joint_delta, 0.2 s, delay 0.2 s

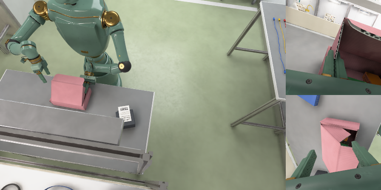R joints 74 32 -50 114 113 -129 5, 495 -117 217, 33 21 -92, -88 -27 -38, 81. L joints 67 28 -112 114 7 -126 -22, 502 109 92, 100 6 1, 6 -99 8, 2. Torso joints 334. Base. Camera 1007 561 1272, -42 -3 -91, -16 99 4

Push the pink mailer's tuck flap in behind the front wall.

R583375422241681557630500 L500500500502499500502498 B500500500
